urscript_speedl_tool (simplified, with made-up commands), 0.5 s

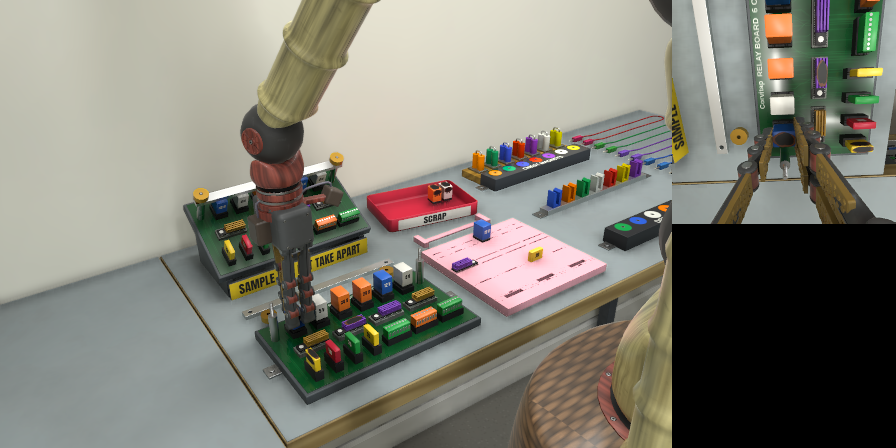R -96 525 753, 1 100 0, 51 0 -86, 26. Base. Camera 589, -3 46 89, 100 6 0

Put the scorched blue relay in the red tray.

speedl(in_tool([0.021, -0.008, -0.090, 0.00, 0.00, 0.00]), a=5)
rq_move(224)
set_base([0.000, 0.000, 0.000])
